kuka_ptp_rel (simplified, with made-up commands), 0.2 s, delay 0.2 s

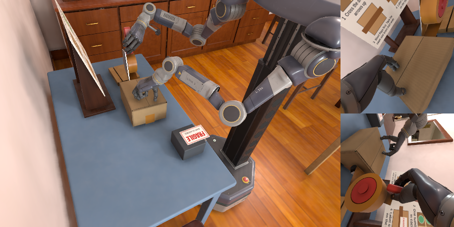R joints 89 44 -54 81 95 -81 -118, 479 -446 239, 73 -3 -68, 20 96 17, 13, tips 14 26 127, 22 58 125, 5 51 122, -10 38 111, -22 39 101. L joints -18 47 -53 67 16 -67 35, 483 -190 129, 0 0 -100, -83 56 0, 63, tips 13 -5 125, 23 -84 125, 6 -80 124, -10 -40 60, -21 -40 54. Torso joints 628. Base. Camera 772 525 825, -36 -60 -72, -89 45 7

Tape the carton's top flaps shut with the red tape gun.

R: PTP_REL {A1 0.01, A2 -0.12, A3 0.15, A4 -0.06, A5 0.31, A6 -0.14, A7 -0.40}
R: GRIP(0.5)
R: SET_ring({ring_x 0.1, ring_y -1.8, ring_z -1.3})
L: PTP_REL {A1 0.13, A2 -0.06, A3 0.00, A4 0.10, A5 0.00, A6 0.01, A7 -0.08}
L: GRIP(60.6)
L: SET_thumb({thumb_x 0.2, thumb_y 2.7, thumb_z -0.1})
L: SET_index({index_x -0.2, index_y -1.2, index_z -0.1})
L: SET_middle({middle_x 0.0, middle_y -1.1, middle_z 0.3})
L: SET_ring({ring_x 0.1, ring_y -1.6, ring_z 0.6})
L: SET_little({little_x -0.4, little_y -1.0, little_z 0.7})
